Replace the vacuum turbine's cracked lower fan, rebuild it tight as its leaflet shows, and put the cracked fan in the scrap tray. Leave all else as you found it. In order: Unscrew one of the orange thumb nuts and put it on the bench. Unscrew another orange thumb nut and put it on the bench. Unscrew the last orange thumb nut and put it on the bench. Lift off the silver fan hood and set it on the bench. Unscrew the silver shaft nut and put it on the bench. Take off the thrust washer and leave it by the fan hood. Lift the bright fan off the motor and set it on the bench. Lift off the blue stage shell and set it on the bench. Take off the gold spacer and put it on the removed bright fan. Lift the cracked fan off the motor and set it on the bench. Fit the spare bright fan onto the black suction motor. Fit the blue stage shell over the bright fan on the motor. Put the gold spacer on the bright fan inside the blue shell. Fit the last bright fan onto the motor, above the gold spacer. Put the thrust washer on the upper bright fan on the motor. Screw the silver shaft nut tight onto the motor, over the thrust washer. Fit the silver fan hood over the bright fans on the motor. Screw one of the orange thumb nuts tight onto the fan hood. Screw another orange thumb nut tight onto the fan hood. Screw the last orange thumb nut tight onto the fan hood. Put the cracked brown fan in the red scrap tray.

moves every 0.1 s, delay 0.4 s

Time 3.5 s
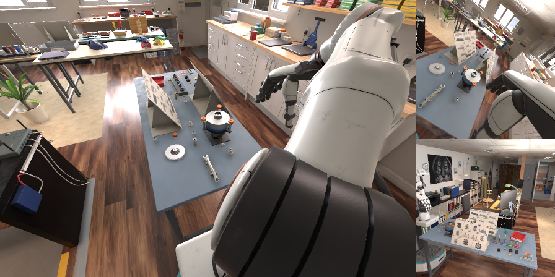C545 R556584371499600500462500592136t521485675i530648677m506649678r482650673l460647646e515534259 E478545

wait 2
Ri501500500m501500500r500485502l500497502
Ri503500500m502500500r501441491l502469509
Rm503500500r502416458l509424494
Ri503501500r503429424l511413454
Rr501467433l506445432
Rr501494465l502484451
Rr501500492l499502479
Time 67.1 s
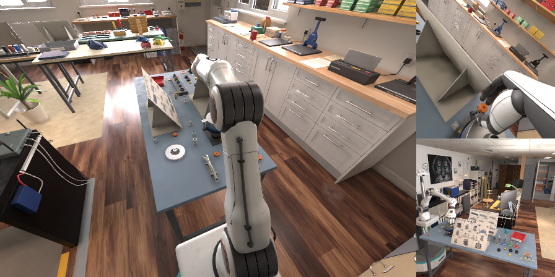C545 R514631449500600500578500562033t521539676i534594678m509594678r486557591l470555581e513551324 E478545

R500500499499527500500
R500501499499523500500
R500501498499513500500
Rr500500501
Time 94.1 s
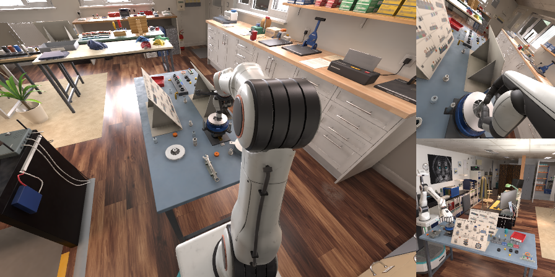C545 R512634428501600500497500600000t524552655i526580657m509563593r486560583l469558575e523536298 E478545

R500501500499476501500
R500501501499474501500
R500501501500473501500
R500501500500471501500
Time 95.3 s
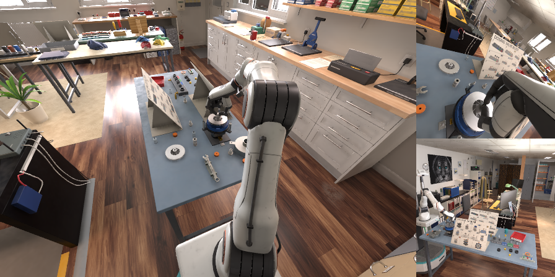C545 R511634429500600502402500522000t525552655i526580656m509564590r486561580l469559573e531553328 E478545

R499502499498486499500
R499502498498497499500
hold
hold
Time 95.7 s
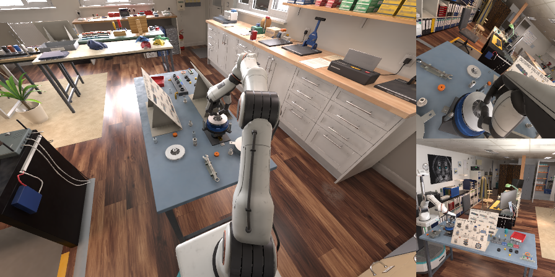C545 R510634429499600502406500467000t525552654i526580656m509564590r486561580l469559573e531568343 E478545

R500501498t501507497i501495498l500500499
Rt500501500i500499500l500500499
Rt500499500i500501500l500500501
Rt500498500i500502500l500500501
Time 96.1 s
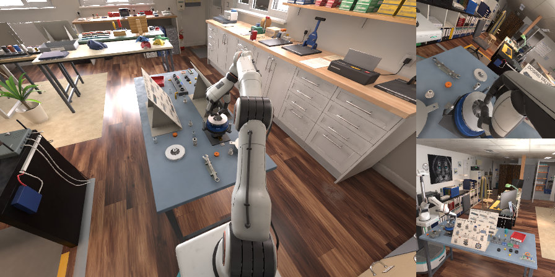C545 R510634429499600501408500460000t525552654i526580656m509564590r486561580l469559573e530570344 E478545

Rt500497500i500503500
Rt500497500i499503500
Rl501500500
Ri500502500m500499504r500499502l501500502
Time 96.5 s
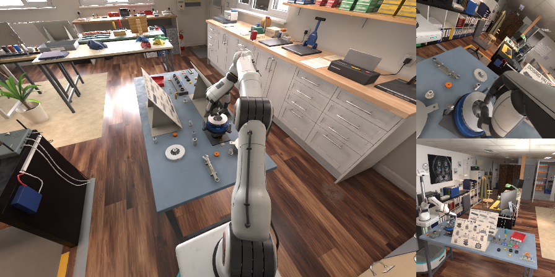C545 R510634429499600501408500460000t525551654i526580656m509564590r486561580l468559573e530571344 E478545

R500499499500499500500i500502500m500499508r500498506l502497506
Rm500500508r500498505l501498505
R501499499500505500500t499500500i499501501m500500509r500496506
R501499499500519500500m500500503r500497505l501498504
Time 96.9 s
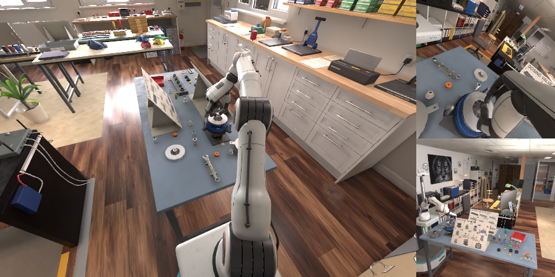C545 R510634429500600500408500460004t525548654i526583656m509564591r486561581l468559574e530571344 E478545

R502498499500529500500m500500503r500498505l501498504
R502497499501534500500m500500503l501498504
R502498499502538500500m500499504r500501502l500500502
R502498499503541500500m500500503r500501502l500501502
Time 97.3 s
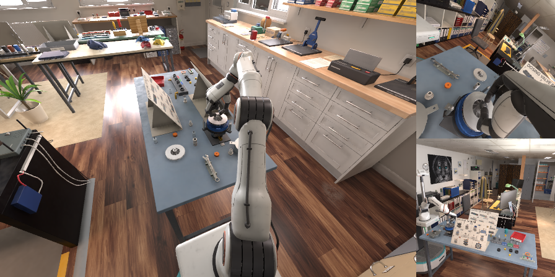C545 R510634429500600499404500471005t524548654i525585656m509563601r486556588l469556579e531567341 E478545

R502497498503541501500m500500502
R502497498503540501500
R503498498503540500500r500500501
R502498497502536499500
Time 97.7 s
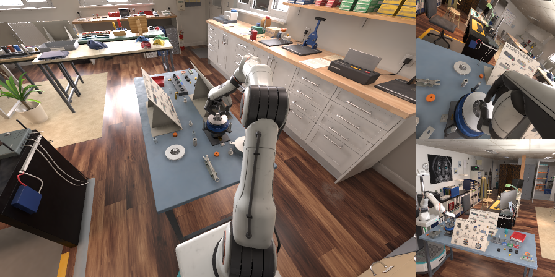C545 R511634429501600498404501527005t524548654i525585657m509562604r486556592l469555583e531552326 E478545

R501497497502530499500
R500497498502526499500
R500498498502525499500
R500499498502524499500
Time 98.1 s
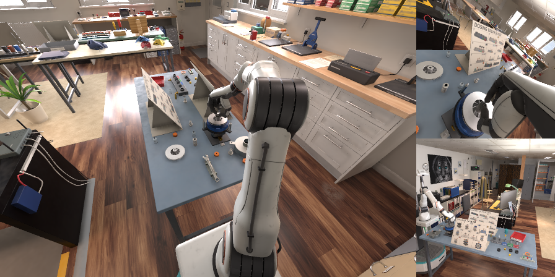C545 R512634429500600498434501575005t524548654i525585657m509562605r486557594l469556584e528541310 E478545

R500498498501522499500
R500498498501521499500
R500498498501520499500
R500499498501520499500
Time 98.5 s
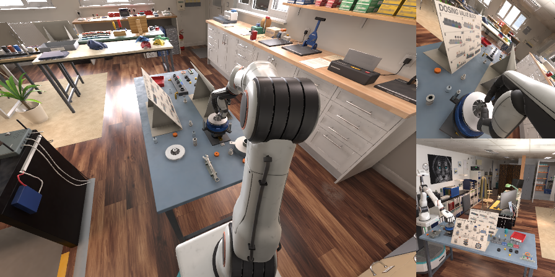C545 R512634429500600500468500595005t524548654i525585657m509562605r486557594l469556584e525538301 E478545

R499499498500520499500
R499499499500521499500
R500498499500522499500
R500498499501523499500
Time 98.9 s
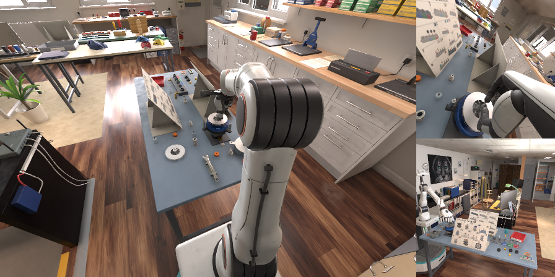C545 R512634428499600500499500600005t524548654i525585657m509562605r486557594l469556584e523536298 E478545

R500498499501523499500
R500499498500525499500
R500500498499534499500
R499499498499542499500
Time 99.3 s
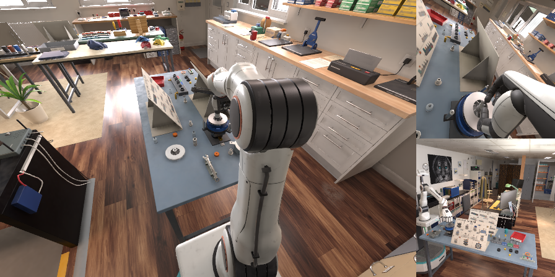C545 R512634428499600500532500595005t524548654i525585657m509562605r486557594l469556584e520536298 E478545

R498499499500544499500
R498500499499545498500
R498501499499544499500
R498501499499542499500
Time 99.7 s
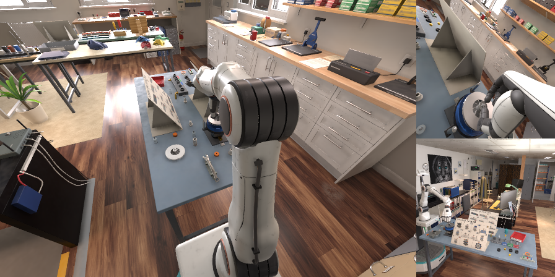C545 R512634427499600500574501567005t524548654i525585657m509562605r486557594l469556584e516539305 E478545

R499500498498541500500
R499501499498538500500
R500501499499533500500
R500501499499529500500
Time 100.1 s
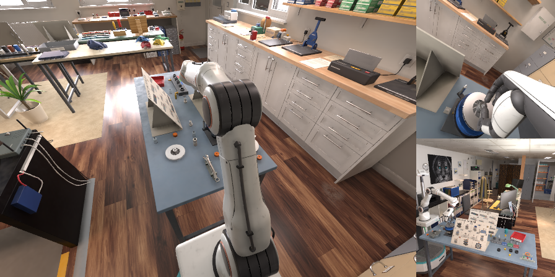C545 R511633427500600501600500508005t524548654i525585657m509562605r486557594l469556584e509549322 E478545

R500501499499528500500
R500502499499521500500
R500502499499510501500
hold
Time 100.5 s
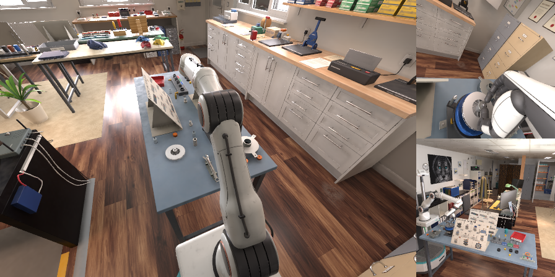C545 R511633427500600501590500457005t524548654i525585657m509562605r486557594l469556584e506563336 E478545

hold
Rt500503500i500497500
Rt500505500i501495500
Ri501495500
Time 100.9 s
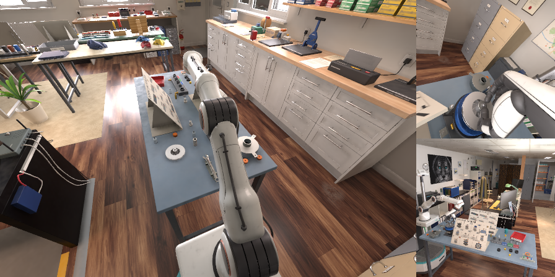C545 R510634427500600500581500441005t524548654i525585657m509562605r486557594l469556584e506571342 E478545

Rt500503500i501494499
Rt500503500i500495499
Rt500498500i500500499
Rt500501498i500497498m500500499r500500499
Rt501502498m500500497r500501497l501500497
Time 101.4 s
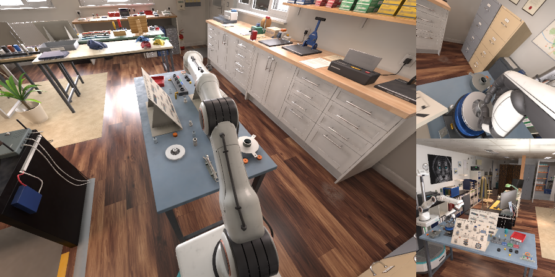C545 R510634427500600500581500441000t524552654i526581657m509562605r486557594l469556584e506571342 E478545

R500499499500498500500i501496499m500499495r500500496l501501496
R501499499500489500500t501503499m500500495r500500496
R501499499500478500500t501504499i501495498m500500495r500500496l500501496
R501499499500473500500m500500496r500501496
R501499500501472500500t501505498i501494497m500500496r500501496l500501497
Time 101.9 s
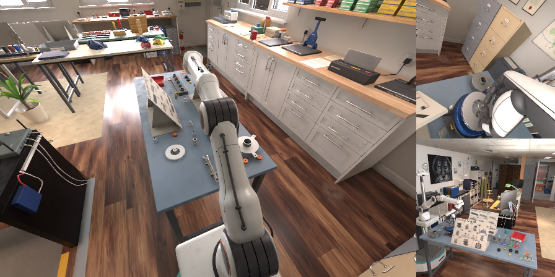C545 R510634427500600499581500442000t524552654i526580656m509562602r486557591l470556582e506570342 E478545

R501499500501468500500t501506498i501493497m500500496r500501497l500501497
R501499500501462500500t501506497m500501496r499501497l500501497
R501499500501459499500t501507497i501492496m500501497r499501497l500501497
R501499500501457499500i502491496m500501497r499501497l500501497
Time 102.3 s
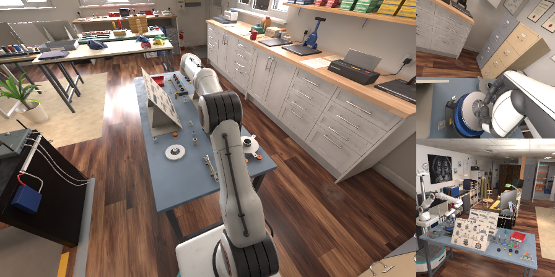C545 R511634427500600499597500475000t524552654i526580657m509562596r486558586l470557578e507558332 E478545

R501499501500456500500
R500499501500456500500m500501497r500502498
R500499501501456500500
R500499501501459501500
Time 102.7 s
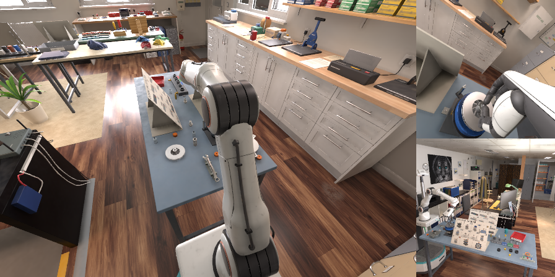C545 R512634427501600499593500536000t524552654i526580657m510563592r486559582l469559574e511545315 E478545

R500499500501467501500r500501498
R499499500501474500500
R499499500501476500500
R499499500501477501500
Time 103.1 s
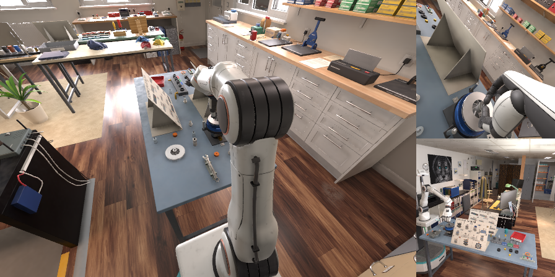C545 R512634428500600498551501586000t523552655i526580657m510564589r486560581l469559573e518538301 E478545

R499499500501478501500t503508496i501492496
R499500500501479500500
R500500500500480500500
R500500500500480501500
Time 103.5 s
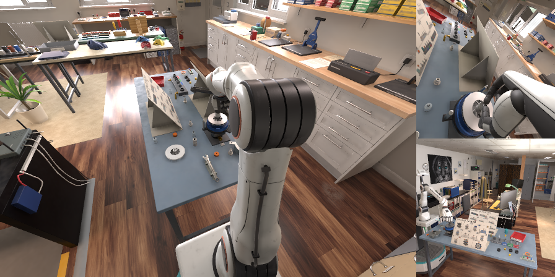C545 R512634428501600499516501599000t523552655i526580657m510564589r486561579l469559573e521536298 E478545

R500500500500480501500
R500500500500480501500
R500500500500477500500
R500500500500476500500
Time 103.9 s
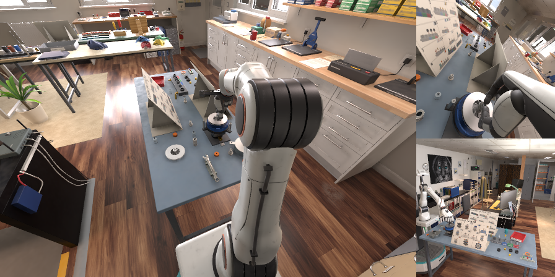C545 R512634429501600500484500599000t523552655i526579657m510564589r486561579l469559573e524537299 E478545

R500500500500476501500
R499500500500474501500
R499501500499469501500
R499501500499464501500
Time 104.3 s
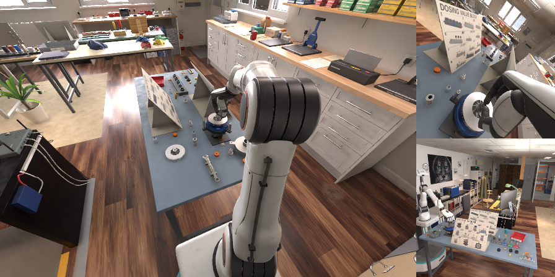C545 R512634429501600500452500588000t523552655i526579657m510564589r486561579l469559573e526539304 E478545

R499501499499461500500
R499501499499460500500
R499501499498459500500
R499501499498460500500
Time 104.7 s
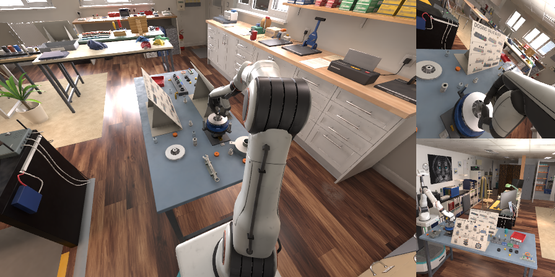C545 R511633429500600501417499556000t524551655i526579657m510564589r486561579l469559573e529544315 E478545

R499501499498464500500
R499502498498466499500
R499502498497473499500
R499502499497487499500
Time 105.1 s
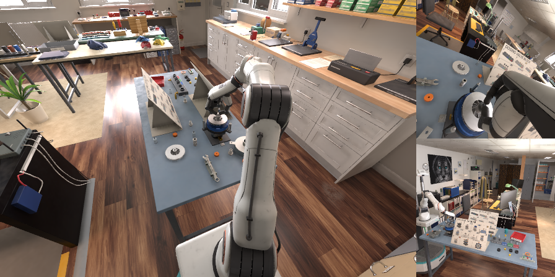C545 R511633429499600502400499497000t524551655i526579657m510564589r486561579l469559573e532557333 E478545

hold
R500501498
hold
Rt501505498i501496498
